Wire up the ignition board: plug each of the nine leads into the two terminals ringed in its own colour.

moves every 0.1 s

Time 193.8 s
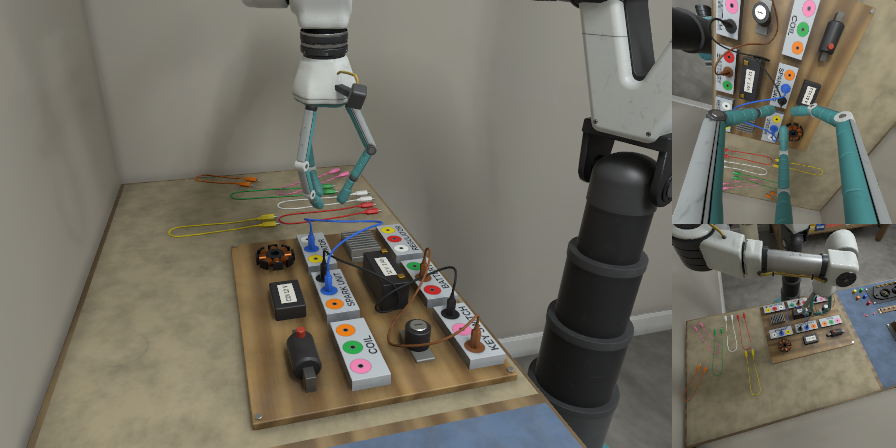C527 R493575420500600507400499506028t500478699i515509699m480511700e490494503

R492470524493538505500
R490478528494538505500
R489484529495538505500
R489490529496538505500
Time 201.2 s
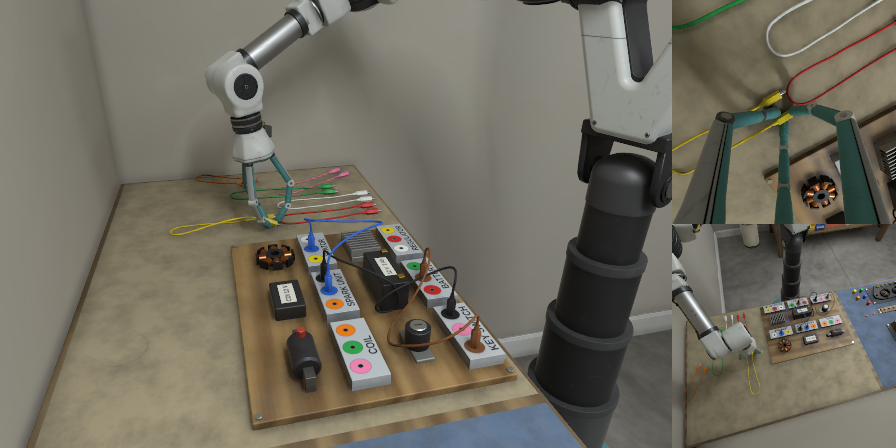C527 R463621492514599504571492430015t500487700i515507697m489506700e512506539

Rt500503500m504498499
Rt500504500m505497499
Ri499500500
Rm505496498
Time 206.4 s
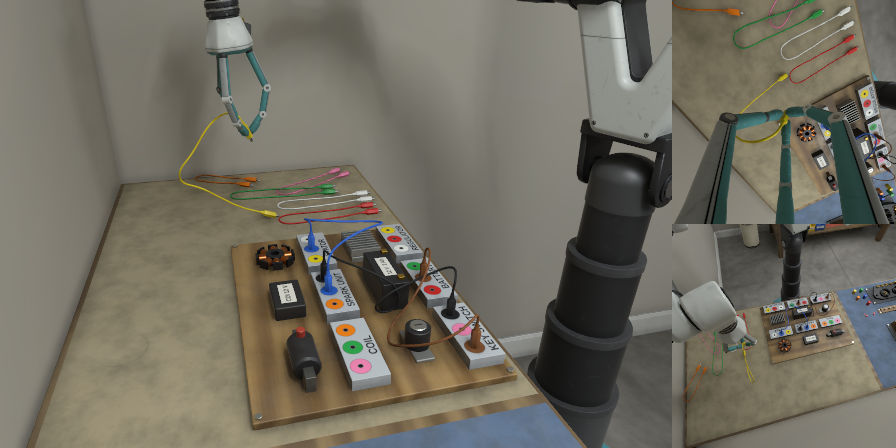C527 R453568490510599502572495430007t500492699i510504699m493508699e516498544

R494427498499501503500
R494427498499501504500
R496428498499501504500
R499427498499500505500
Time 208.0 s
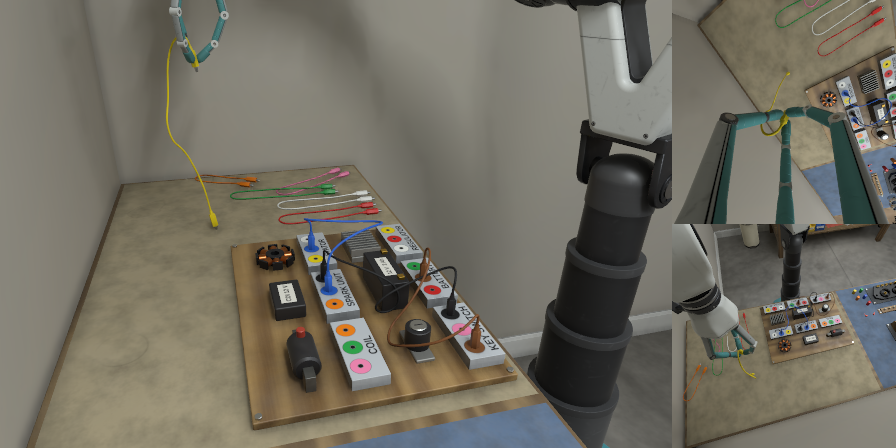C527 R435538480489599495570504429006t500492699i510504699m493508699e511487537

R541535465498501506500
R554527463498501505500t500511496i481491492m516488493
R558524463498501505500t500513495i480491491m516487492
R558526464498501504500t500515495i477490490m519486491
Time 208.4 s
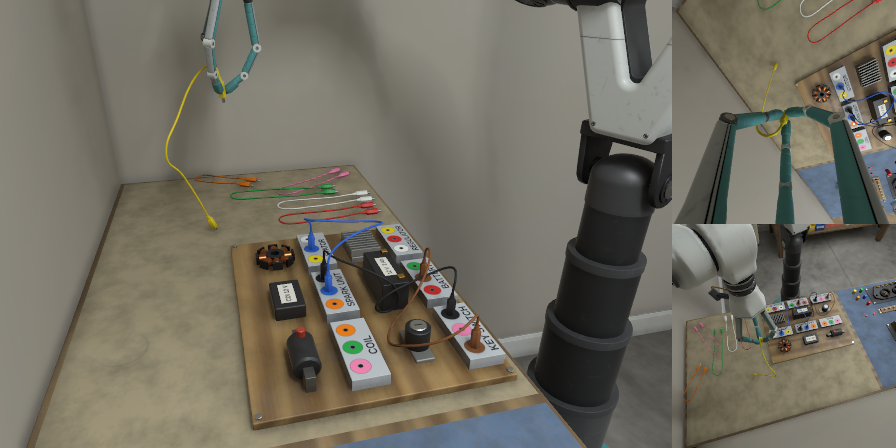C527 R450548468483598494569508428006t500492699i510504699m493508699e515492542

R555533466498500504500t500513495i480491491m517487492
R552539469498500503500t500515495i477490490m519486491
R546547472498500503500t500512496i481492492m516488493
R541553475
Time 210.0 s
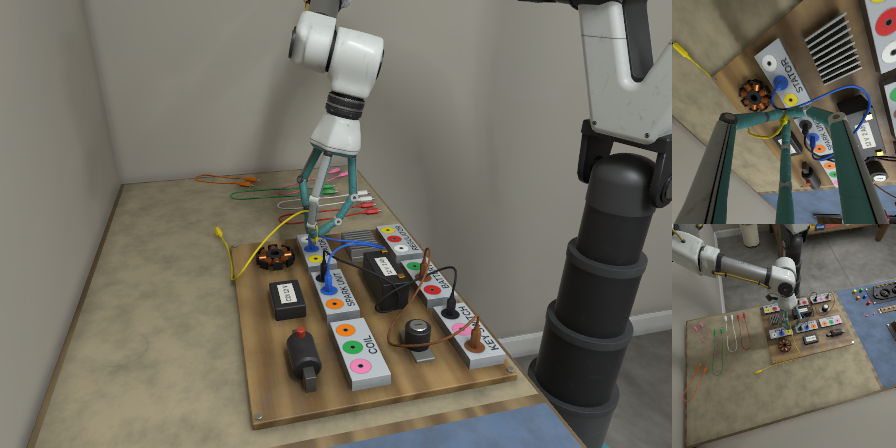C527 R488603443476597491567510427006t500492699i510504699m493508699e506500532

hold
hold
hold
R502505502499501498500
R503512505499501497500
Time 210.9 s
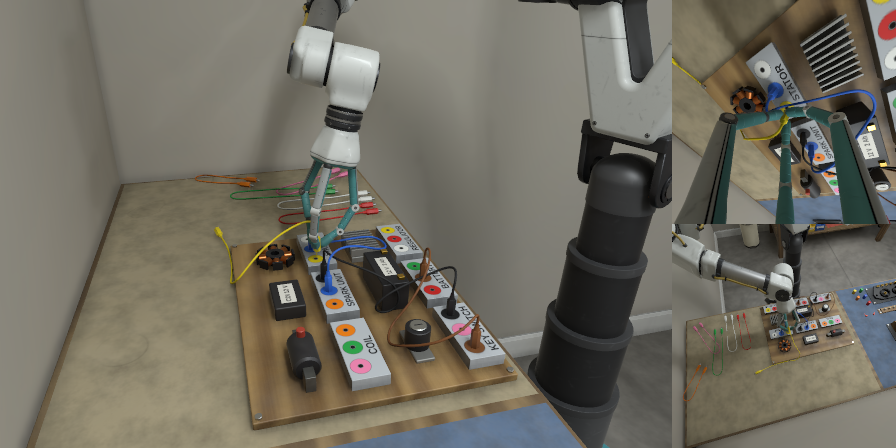C527 R489609444478597490567507426006t500492699i510504699m493508699e506501532

R502508500
R501508500
hold
R501503500t500514494i481491492m516487492
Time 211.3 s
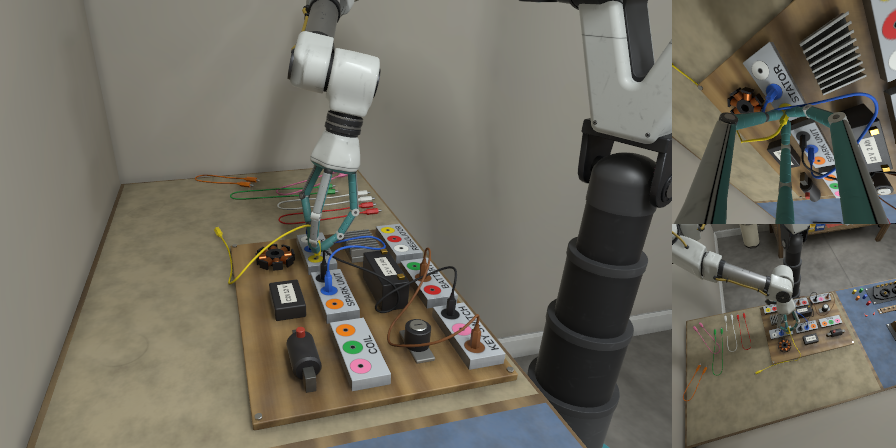C527 R489610444478597490567507426006t500492699i510504699m493507699e505501531

Rt500516494i479490491m518486491
Rt500518493i476489490m521485490
Rt500519492i475488489m522484489
hold
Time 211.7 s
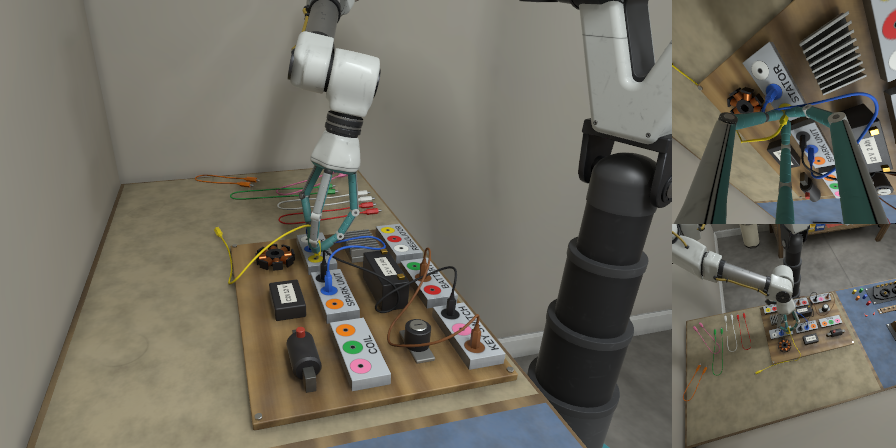C527 R489610444478597490567507426006t500492698i510503699m493507699e505501531

R501504500
R501506500
R501508500
R501509500
R501510500
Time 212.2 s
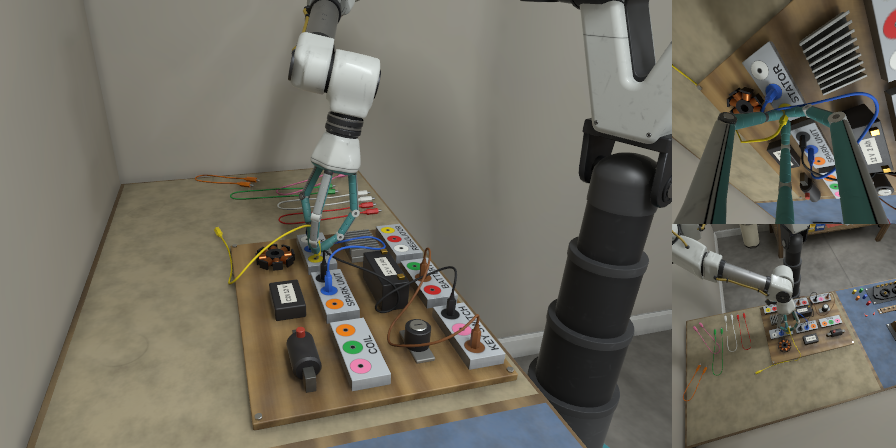C527 R489611444478597490567507426006t500492698i510503698m493507698e505501531

hold
hold
hold
R501501500
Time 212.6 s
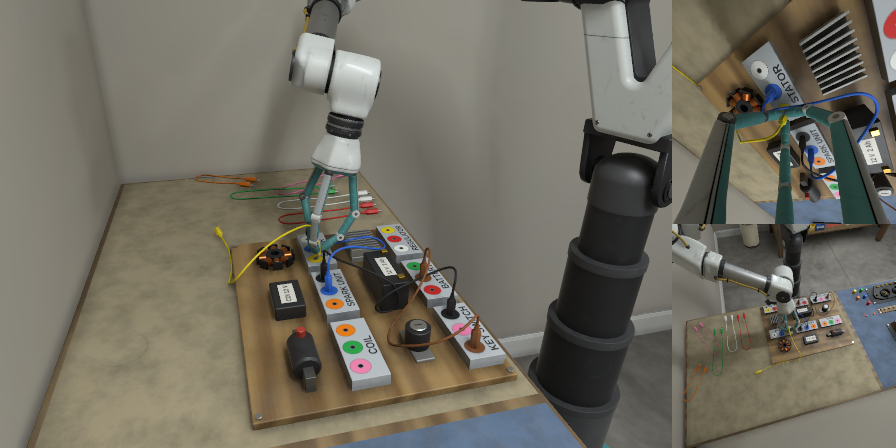C527 R489611444478597490567508426006t500491698i510502698m493506698e505502531

R501495500
R500490500
R501486499
R501482499t500517494i479491491m518486491
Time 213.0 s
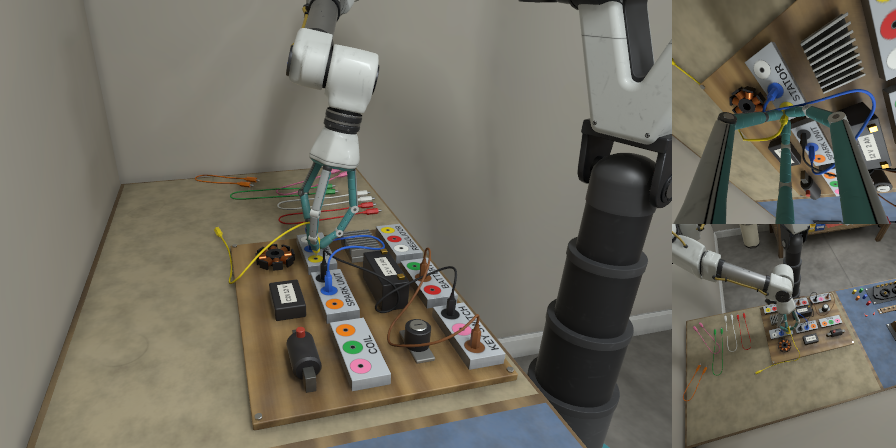C527 R489608444479597490567507426006t500492698i510503699m494507698e505501532

R502482499t500514495i482493493m514488493
R501484496
R500487494
R499491494
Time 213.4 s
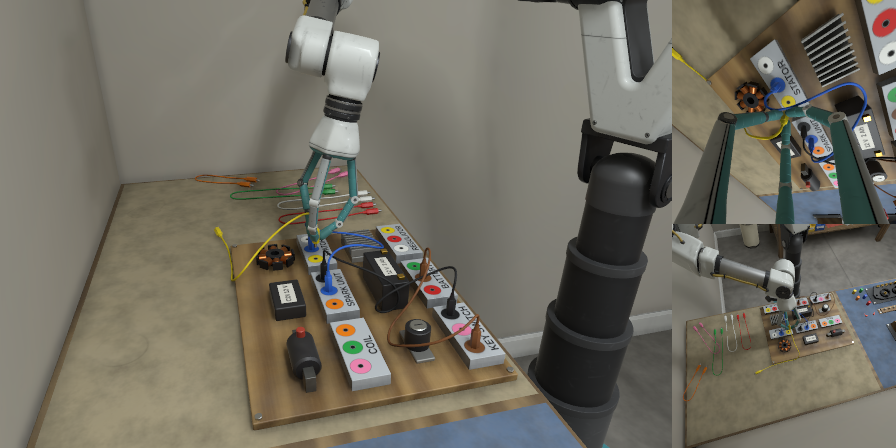C527 R488604443478597490567507426006t500492698i510503699m493507699e506500533

R500494496
hold
hold
hold
R501506502500501496500
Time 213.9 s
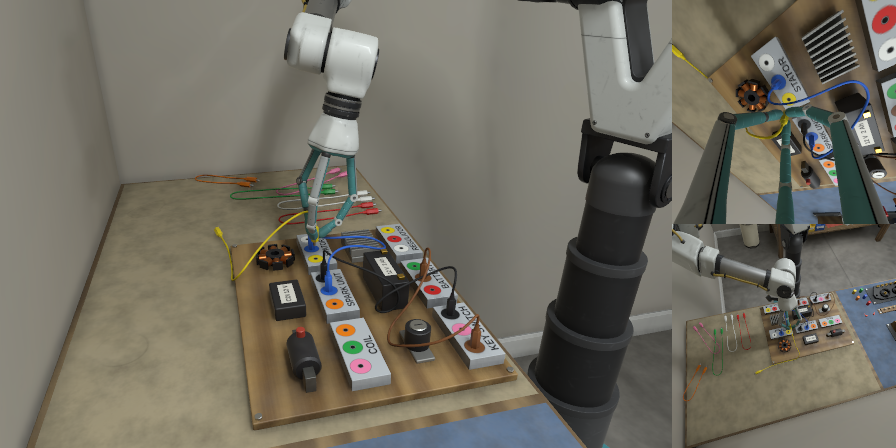C527 R488603443478597490567507426006t500492698i510503699m493507699e506500532

R500513504501501494500
R500517504501501494500
R501516502
R502512501e499501499
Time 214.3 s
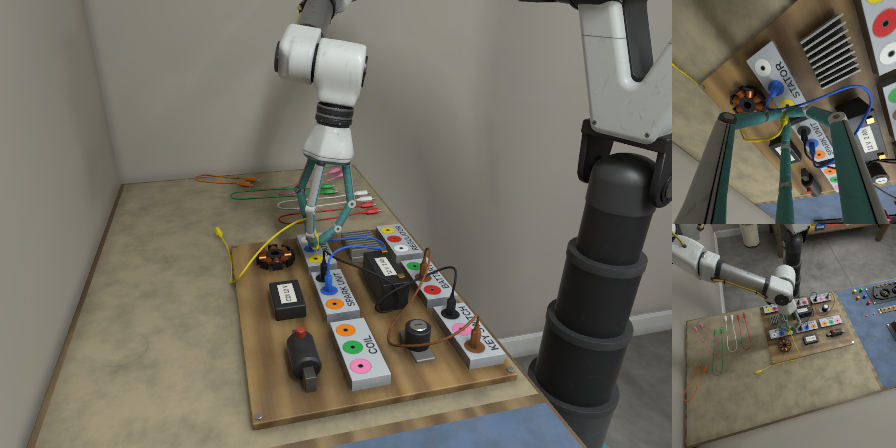C527 R488608444484598491567504426006t500492698i510503699m493507699e505501531

R502509500
R501508500
R501508500
hold
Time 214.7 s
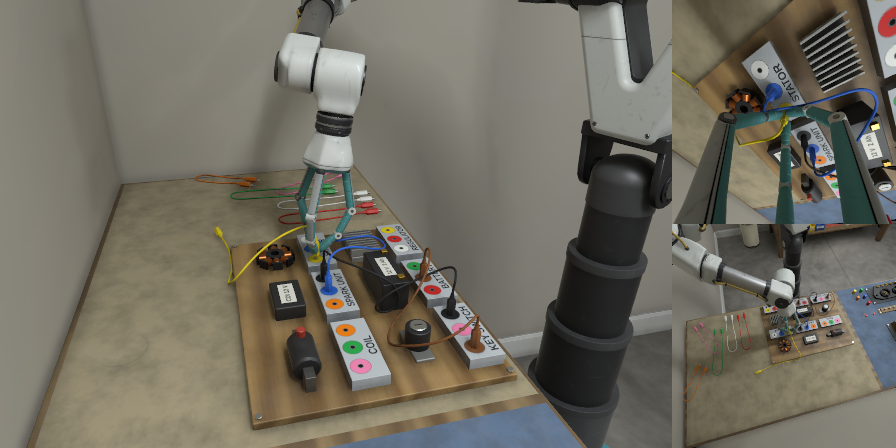C527 R488611444484598491567504426006t500492698i510503699m493507699e504501530

Rt500515495i481492492m516487492
Rt500517494i479490491m518486491
Rt500518493i476489490m521485490
Rt500519493i475488489m522484489
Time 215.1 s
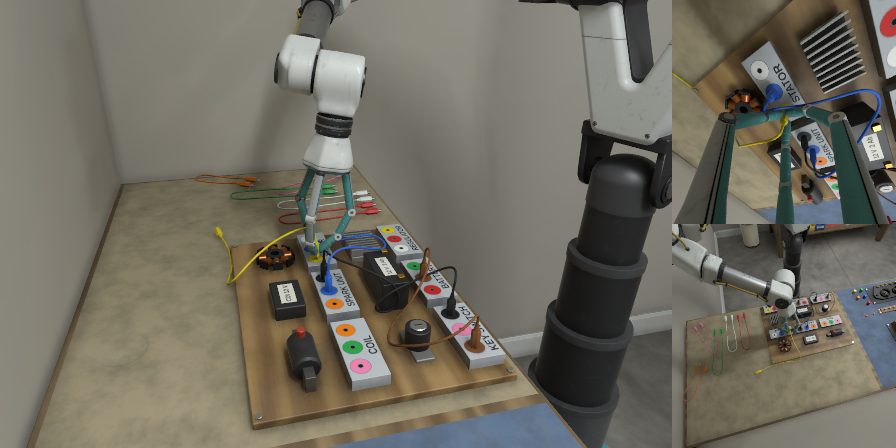C527 R488611444484598491567504426006t500492698i510503699m493507699e504501530

hold
R502503499
R502506499
R502509499
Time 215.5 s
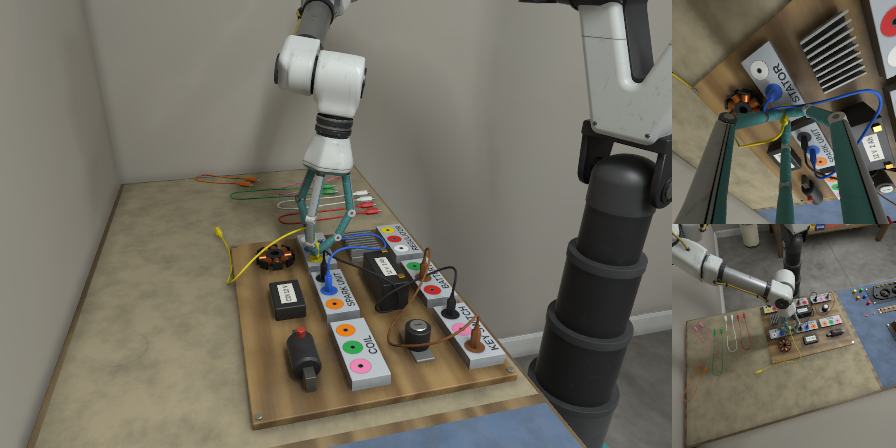C527 R488612444484598491567504426006t500492698i510503699m494507698e504501530

R502511500
R502511500
hold
hold
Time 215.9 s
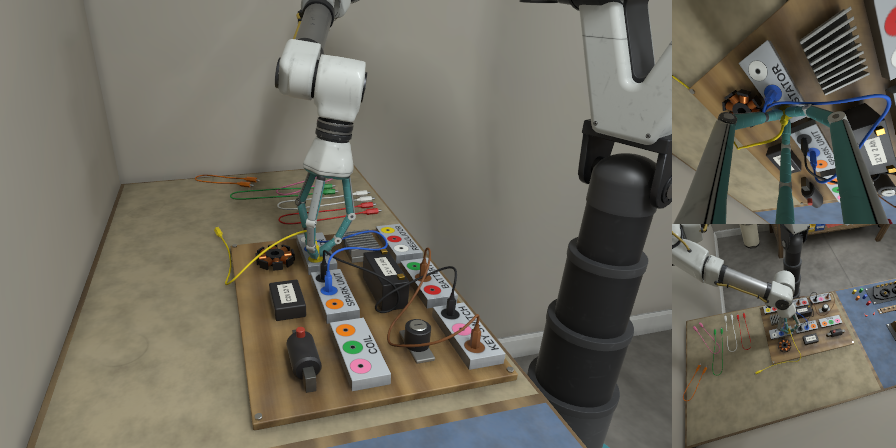C527 R488613444484598491567504426006t500492698i510502699m494507698e504502529

hold
R502509500
R502510500
hold
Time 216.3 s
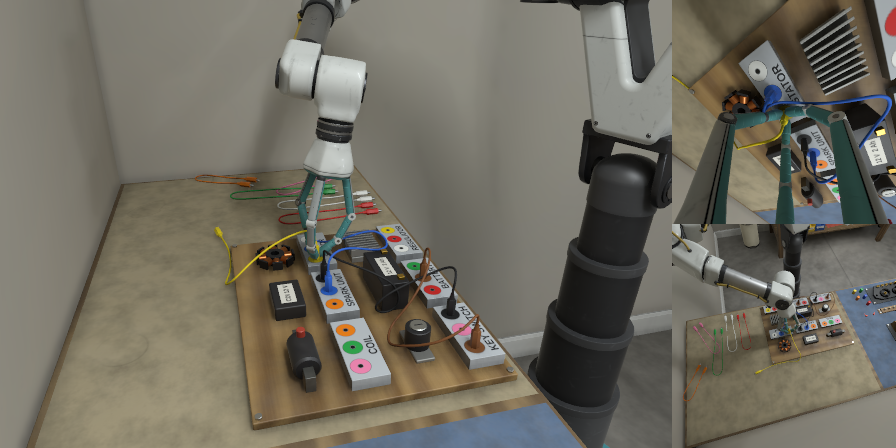C527 R488613444484598491567504426006t500492698i510502698m494507698e503502529

hold
R501503500
R501497500
R501496500
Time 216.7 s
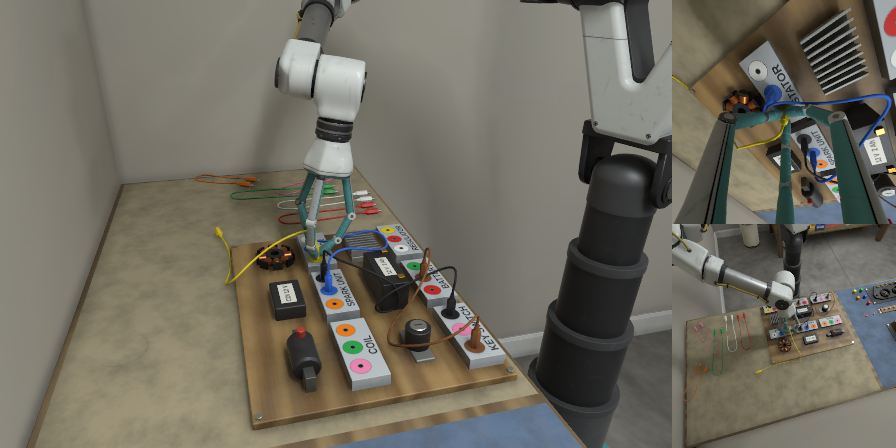C527 R488613444484598491567504426006t500492698i510502699m494507698e504502530

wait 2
Rt500513495i482493493m514488493
hold
R502498499
Rt500496499i505503500m496503499
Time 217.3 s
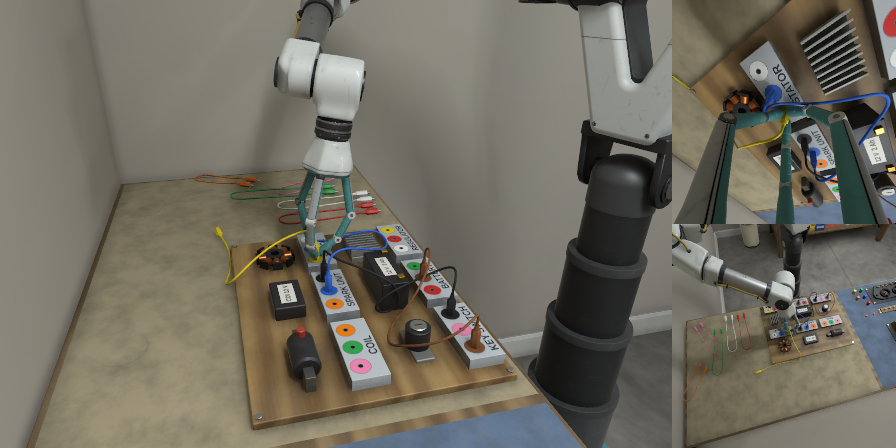C527 R488613444485598491567504426006t500492698i511503699m494508699e504502530

Ri505502499
Ri505502499m495503499
Rt500495499i506503500m494503500
Rt500492501i502502501m492504501
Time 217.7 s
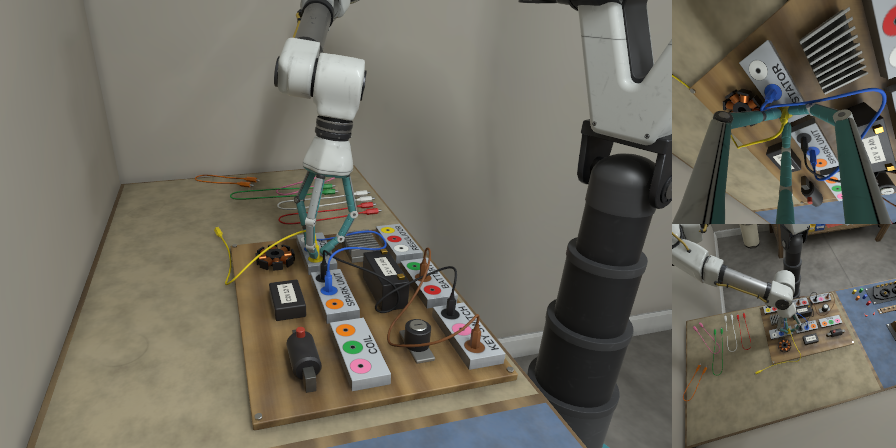C527 R488612444484598491567504426017t500488697i516505698m489511697e504502530

Rt500492502m493503501
Rt500494502i498501500m495500501
Rt500496501i498501500
Rm499498501
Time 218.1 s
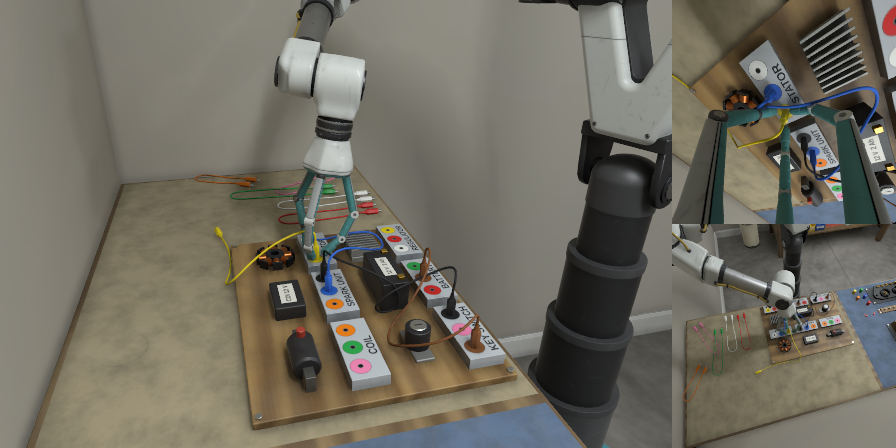C527 R488612444484598491567504426027t500481699i516507699m482513699e504502530

Ri499501501
Rt500498501
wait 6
R501500500
hold
hold
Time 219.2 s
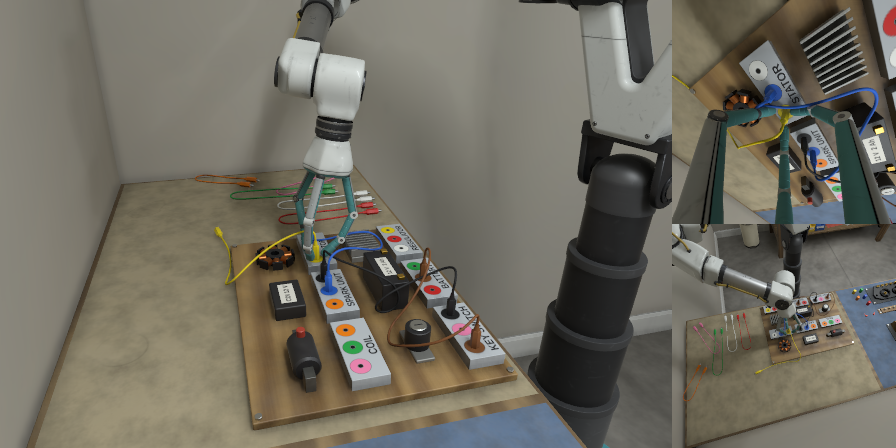C527 R488613444484598491567504426027t500479699i515508700m481512699e504502530

hold
R502488500500500499500
R501476500501499498500
R499459500502497494500
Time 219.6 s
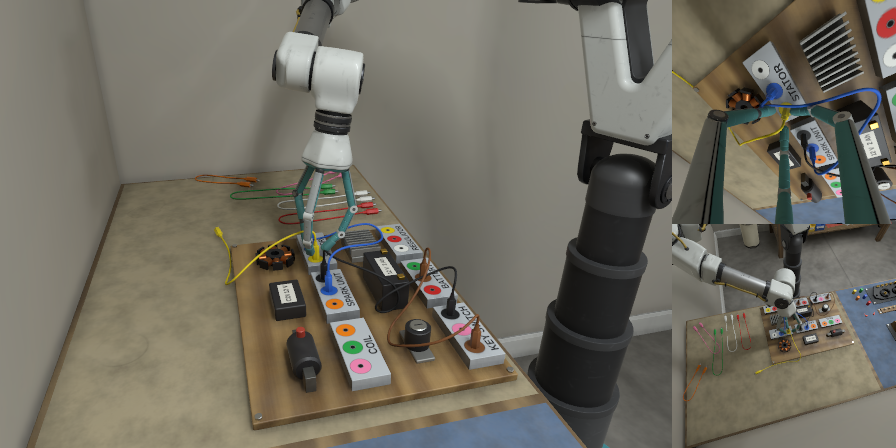C527 R488609444486599492567503426028t500479700i515508700m481512699e505501531

R496448502504493490500e505485507
R488443506507484487500
R480444510508476486500
R471454516509469486500
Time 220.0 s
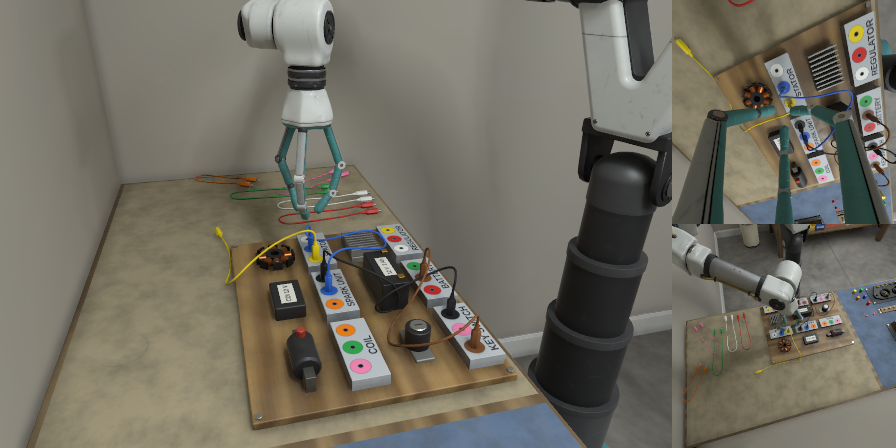C527 R484591447500600498580499440028t500478700i515508700m481512699e505496532

R465466521509466487500
R461479526508463491500
R459489528507461494500
R459494530505459497500
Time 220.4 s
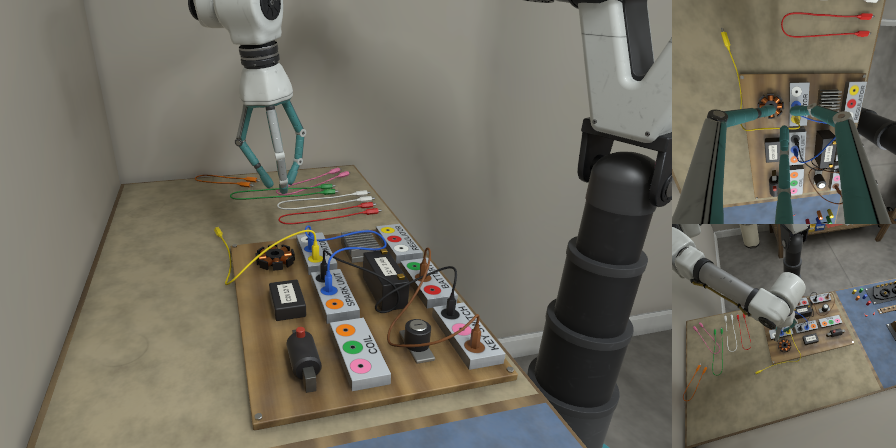C527 R472585456510599509597493477028t500478700i515508700m481512699e503494528

R459497531503458499500e500496499
R459499531501457500500
R458501531500457501500
R458506532500457501500
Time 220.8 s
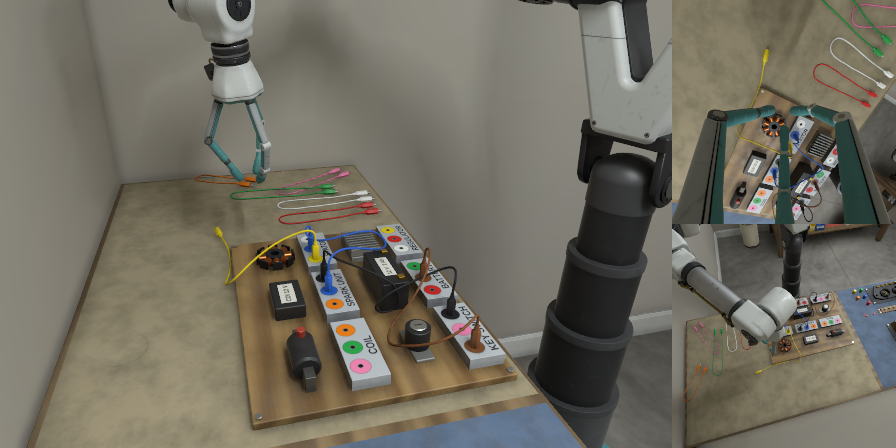C527 R457585467505599514597492524028t500478700i515508700m481512699e503493529

R458512532500457501500
R461524530500457501500
R464534528500459501500
R472543522500464501500
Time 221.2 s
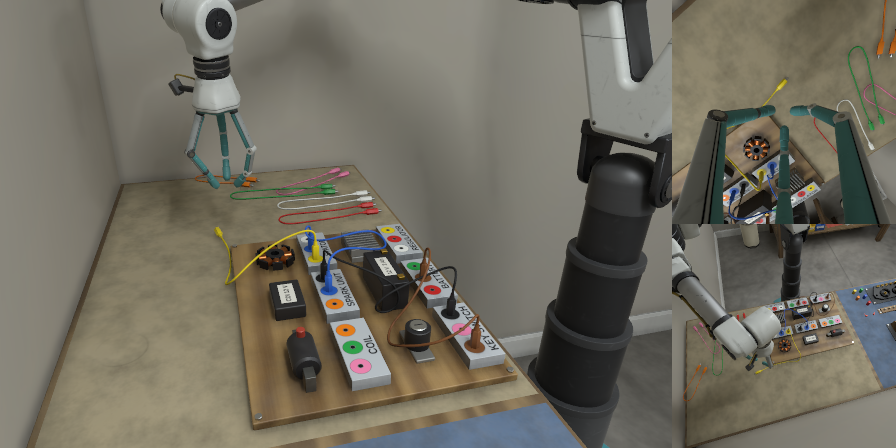C527 R444593477498599514575492565028t500478700i515508700m481512699e504496530

R479546517500470501500
R487543511500479501500
R491537508500488501500e495508493
R494529505e495507492
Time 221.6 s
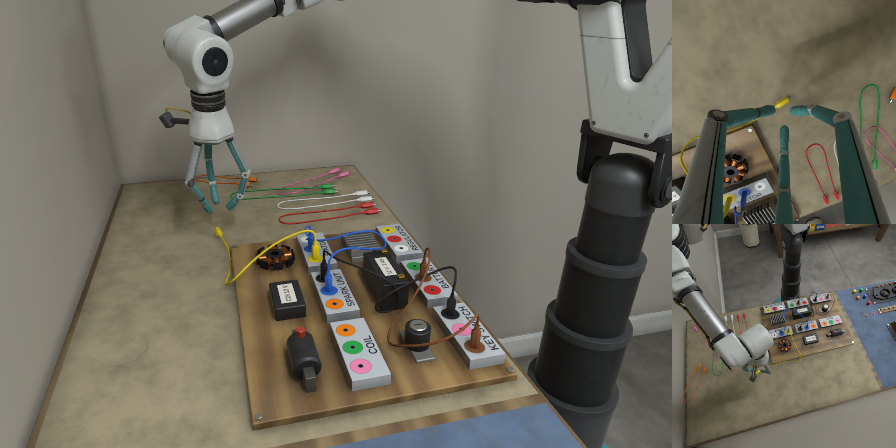C527 R438608481495599513558492581028t500478700i515508700m481512699e502500528

R497521503500498501500
R499512502
hold
hold
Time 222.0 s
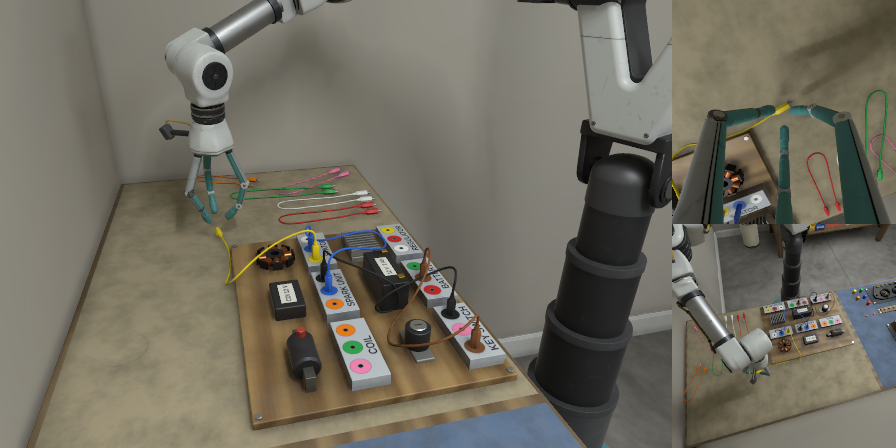C527 R437612482494599513557492582028t500478700i515508700m481512699e501501526

hold
hold
R502507499500496500500
R502516498500493501500
R502521498500493501500
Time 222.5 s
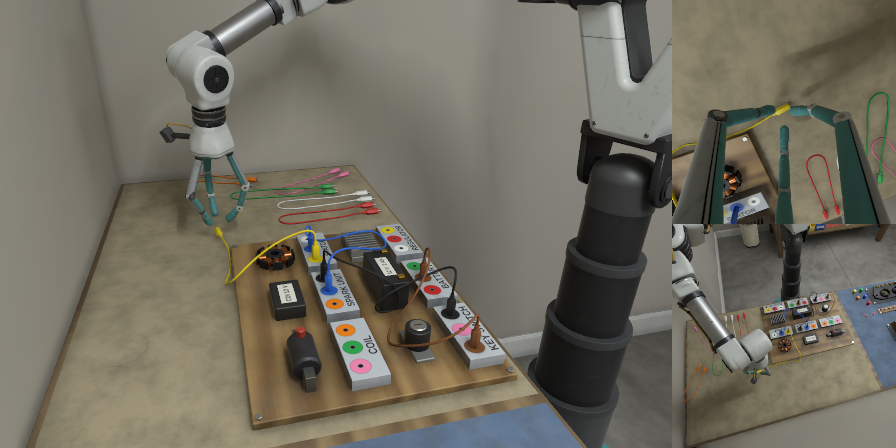C527 R437614481494599513555493583028t500478700i515508700m481512699e501502526

R501519499
R501513499
R502508500
R501504500
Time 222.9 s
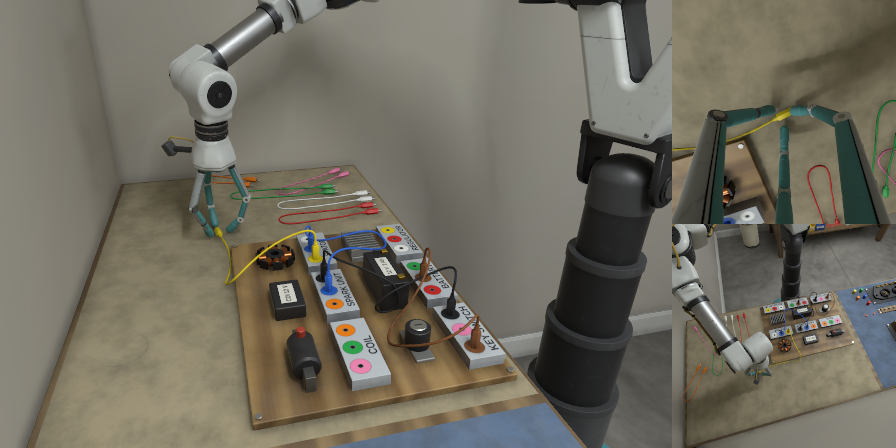C527 R437620481492599513552493585028t500478700i515508700m481512699e500504525

R501503502
R500503503i500501500
R500504504
hold
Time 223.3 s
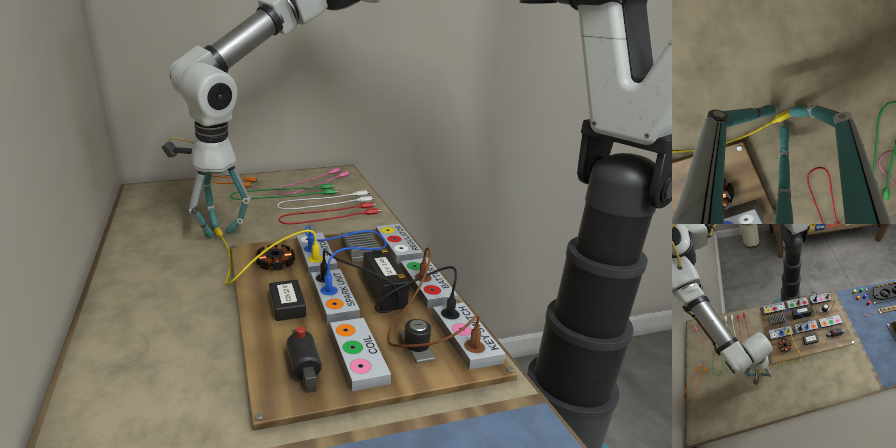C527 R437621482492599513552493585027t500478700i514508698m481512699e500504524

hold
hold
hold
R502501500t500503501m503498501
hold
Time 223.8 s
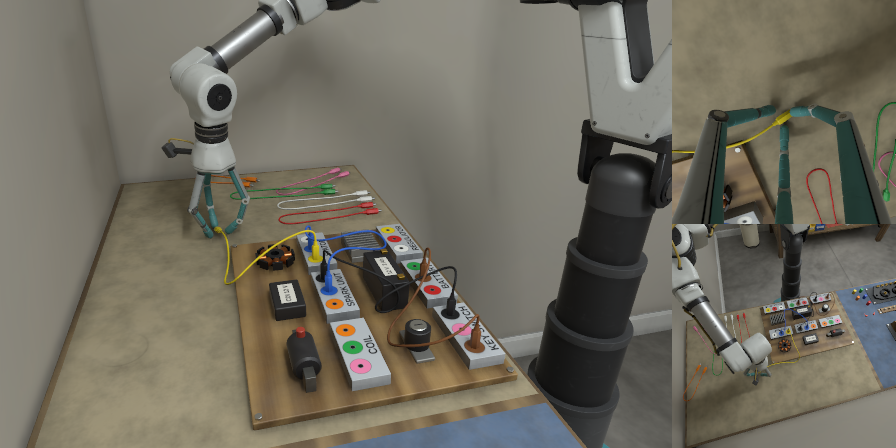C527 R436621482492599513552493585026t500480700i515509698m482511700e500504524

Rt500504501m503498501
Rt500506500m504497500
Rt500506499m505497500
Rt500506499m505497499
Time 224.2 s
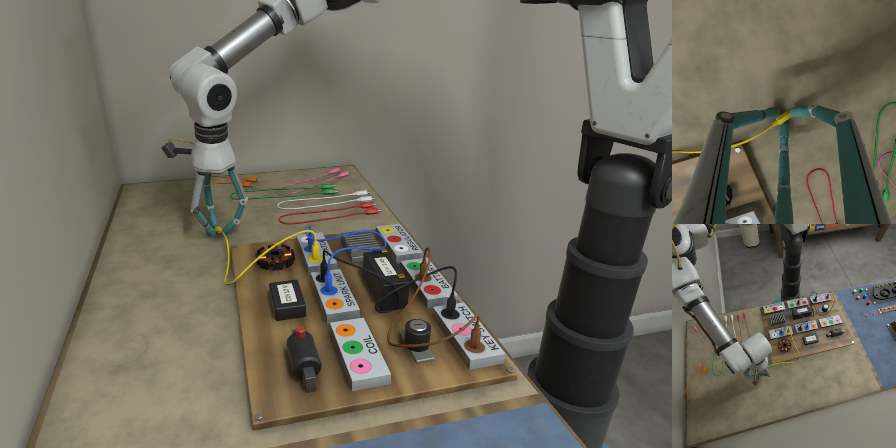C527 R436621482492599513552493585017t500487700i515509698m488508700e500504524

Rm504498499
Rm503498499
Rt500502499m505496498
Rt500503498m505495498
